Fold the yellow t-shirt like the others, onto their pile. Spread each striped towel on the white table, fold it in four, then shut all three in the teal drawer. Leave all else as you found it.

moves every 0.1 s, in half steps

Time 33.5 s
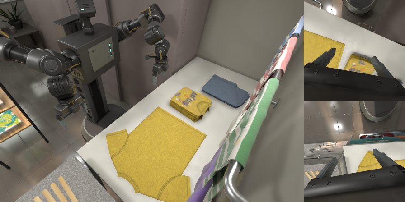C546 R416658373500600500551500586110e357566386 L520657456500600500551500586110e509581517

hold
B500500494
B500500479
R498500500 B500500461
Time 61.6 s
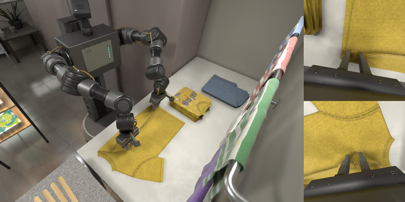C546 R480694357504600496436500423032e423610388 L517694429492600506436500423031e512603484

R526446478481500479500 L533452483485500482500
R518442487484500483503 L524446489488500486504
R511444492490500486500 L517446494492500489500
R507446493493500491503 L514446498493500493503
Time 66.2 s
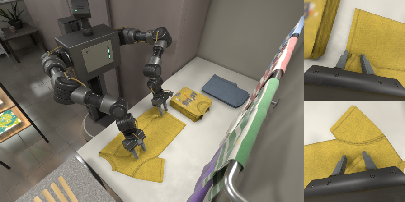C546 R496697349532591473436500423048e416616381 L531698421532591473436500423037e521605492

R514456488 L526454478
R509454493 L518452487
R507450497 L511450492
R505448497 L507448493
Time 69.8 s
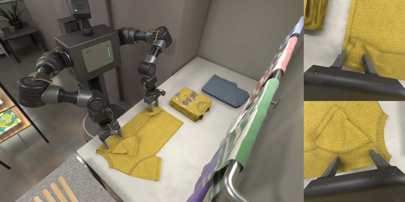C546 R457702368520597483436500423090e389609370 L514702433520597484436500423049e522605493

R488500510 L486500512
R493500507 L491500509
hold
hold
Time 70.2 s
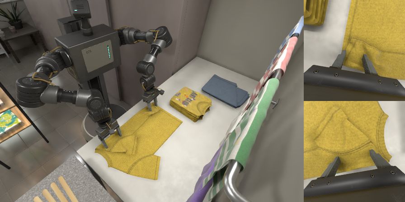C546 R456702370520597483436500423090e388609370 L512702434520597484436500423049e522605493

hold
R500478500 L500478500
R500456500500498500492 L500456500500498500497
R502436500500496500500 L500438500500490502500
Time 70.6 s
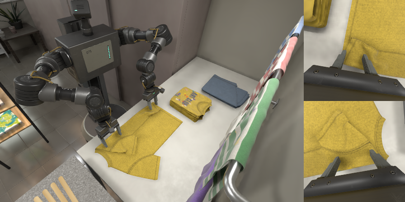C546 R456697369520597483436500423090e387607370 L512696434520597484437500423046e522602494

R502434502500492502484 L500434502499482504496e492456515
R510434503500488502500 L506434503497472508500e493458517
R518440505498484502491 L508440503497466508496
R529446506498484502500 L512448504499464510500
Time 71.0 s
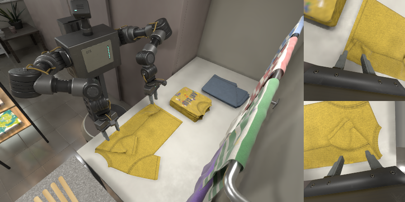C546 R458684370521597484443499418065e386599372 L513684435518597486453496412041e521594498

R537450508498484502490 L516450504499464510497
R545454509500484502500e533468523 L521456507499464510500
R553458512498484502491e541470526 L523460508499462510497
R561464513498484502500e550476530 L527466508499462508500
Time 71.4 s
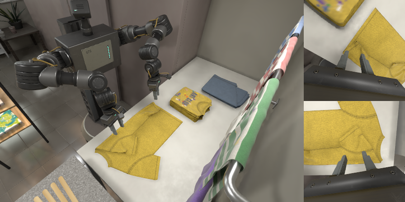C546 R467675372521597485452497412046e392594376 L517676436515598489476493403035e521591501

R567470514498484502490 L529470508499464508497e502484514
R575476515498484500500 L535476509499464508500e504486517
R581482516498484500496 L537482510499464510500e508492517
R570490517498486500500 L531492509499470508500
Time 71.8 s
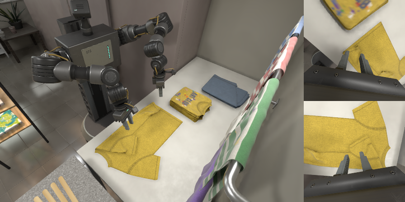C546 R482671375522597487462496408032e404591383 L524671438511599491501491400032e522589504

R557494513498490500500 L525496506499478506500
R531498507500494500500 L514498504500488502500
L504498501500496500497
L498498500500500500497
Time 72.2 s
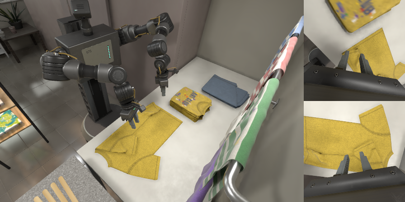C546 R487671376522597487466496406032e411592387 L526671439511599491508490401029e523589505

L498500500500500500497
hold
hold
hold
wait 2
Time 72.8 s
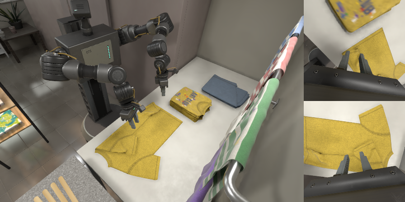C546 R487671376522597487465496406032e411592387 L526671439510599491509491401029e523589505

hold
B500500496
B500500485
B500500468
R496500497 L495498495 B500500453
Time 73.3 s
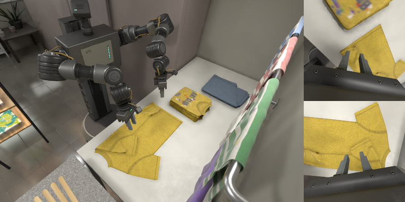C546 R481671373522597486461495408032e405592386 L523671433510599491504490401029e522589499

R493500495 B500500442
B500500434
L498500500 B500500430
B500500430
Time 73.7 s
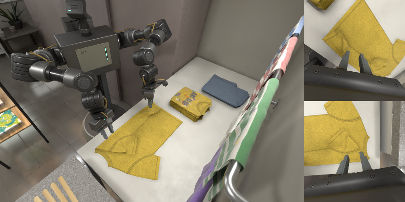C546 R452671359519597483445496417032e380592387 L504671410508599489485491402029e516589475

B500500437
B500500446
B500500459
L504500503 B500500474
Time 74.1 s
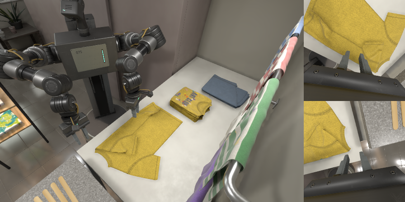C546 R425671351516597480432496427032e359592391 L485671393506599488469491405029e508589456

R506498503 B502500493
L506500503 B509500512
B522501530
R509504497 L508502499 B535501546
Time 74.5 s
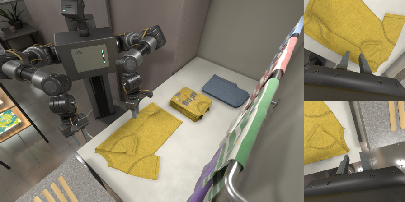C546 R430670349517596480434496425032e364592386 L489670393507599488472490405029e511589455

L509506495 B544502557
R507506495 B550503565
R504500501 L504502501 B551503567
B547503560
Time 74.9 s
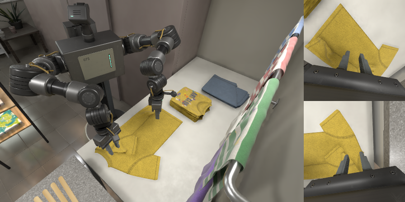C546 R471671340520597484448496414032e398592365 L521671393509599490490491401029e530589459

L499498504 B539502550
B528501535
R492496501 B515501518
L492496501
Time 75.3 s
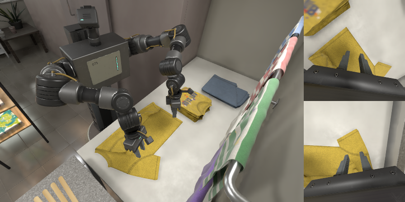C546 R496671338521597486458496409032e421592355 L540672397509599491501491400029e542589463

R490494502 L492494501
hold
hold
hold
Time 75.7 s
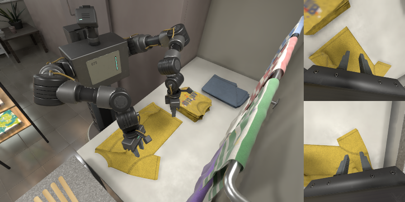C546 R495670338521597486458496409032e420592355 L539671397510599491501490400029e541589463

hold
hold
R504500499500496500500 L505500505500492500500e499494504 B500500500
R515504494502492500500 L515504510500482502500e499490508
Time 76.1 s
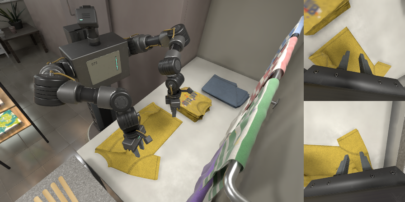C546 R495670338522597486459496409032e420592355 L539671397510599491502490400029e541589463

R526512492504488503500 L524512516501472504500e506498511
R532518491504484503500 L529518521501464506500e515510510
R536524489504482503500 L531524521501458508500
R536530487502482500500 L531530521501456508500
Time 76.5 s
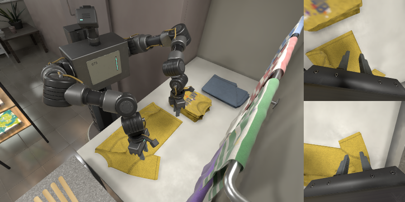C546 R501674336521597490468498405032e426595357 L544674401508599493525491403029e543590465

R536536487504482501500 L528536518501458506500
R534540487504482503500 L528538516501458506500
R534542487502484502500 L524542514503458507500
R534544487502488500500 L524546514503458507500
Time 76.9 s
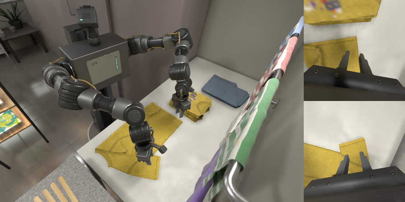C546 R508681334520598495479499402032e435602360 L550682404505600496551494414029e548597466

R535554485 L522556513503458507500
R533562485500498500500 L521562511503460507500
R530560488 L515558508503466505500
R522546491 L511546506504476503500
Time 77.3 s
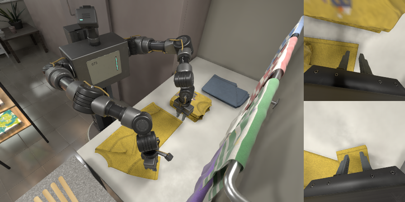C546 R514692331520598497482500402032e444613365 L554693406501600499573499431029e551606466

R511524496 L506524503502486502500
hold
R500500500
hold
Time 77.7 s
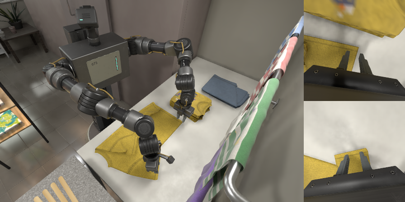C546 R516695331521598496482500402032e446616366 L554696406500600500577500436029e552609465

hold
R504506501 L500506502
R506510501 L502512502
R508518503 L502520502500502500500
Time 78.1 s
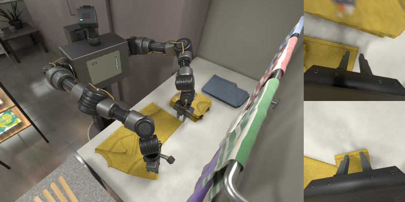C546 R516697331521598496482500402032e447618367 L554697407500600500577500436029e552609465

R510522503 L504524503
R508528503 L502526502
R504528501 L502526502
R500522500 L500522502
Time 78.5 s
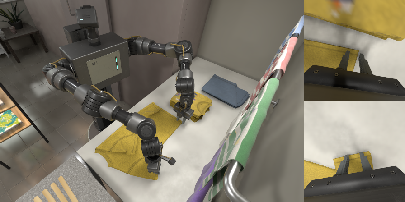C546 R518701331520598496482500402032e449622368 L555702407500600500576500435029e553612465

R500516500 L500518500
R500510500
L500508500
hold
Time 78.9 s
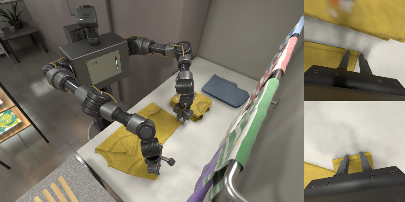C546 R518703331521598496482500402032e449623368 L555703407500600500576500435029e553614465

hold
R500508500502500502495 L500508500500500500497
R500508500502500502490 L498508502500500500495e500496502
R500508500500500500490
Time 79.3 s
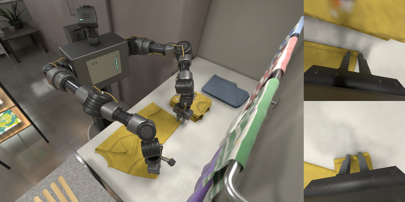C546 R518703331520598496482500402022e450623369 L555703407500600500576500435024e553613465

R500508498500500500497 L498508502500500500495
R500508498
R500508498500500500494 L500508502500500500497
R500508500500500500500 L498508502
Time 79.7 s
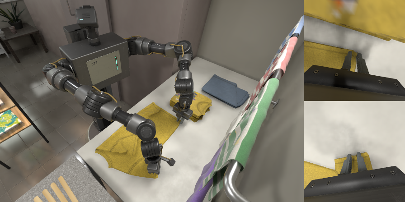C546 R518703331521598496482500402017e449623368 L554703408500600500576500435016e553613465

R500508500500500500497 L498508502500500500496
hold
R500508498502500502493 L498508502500500500494
R500508498502500502493 L495508503500500500494
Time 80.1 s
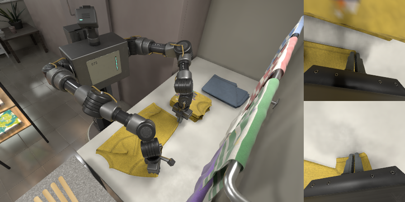C546 R518703331521598496482500402005e449623368 L554703408500600500576500435004e553612465

L495508505
L495508505500500500495
hold
hold
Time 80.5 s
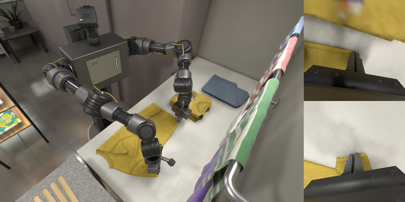C546 R518703331520598497482500402005e450623369 L553703409500600500576499435002e553612466

L500508500
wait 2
R500496500498502498500 L500504500500500500500
R498484500499506496500 L500500500498500498500
R496466501499510494495 L498494502497500495500
R493452507497512493500 L495488503497500495500
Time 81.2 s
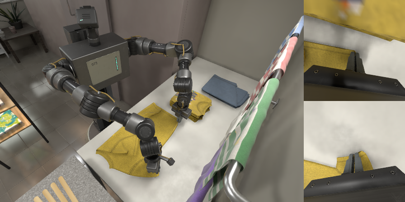C546 R517700331522597495479500402005e446620366 L553703409502600499576498435002e554612467

R488446510497514493500 L495482503495500495500
R486448512497514491500 L495482503495500495500
R482454513497514491500 L495484505495500493500
R482456515497514491500 L495486505497500493500
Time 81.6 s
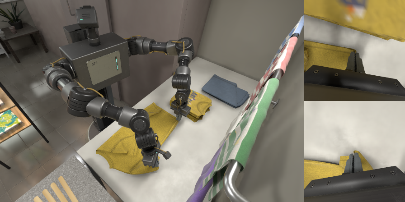C546 R515690333527596490470499405003e438610359 L552700410505600495576493435002e555610470

R477458519497514493500 L493486505497500495500
R472460522497514493500 L493488507495500495500
R470462526497514491500 L491488507495500495500
R466468527497514491500 L491490507495500495500
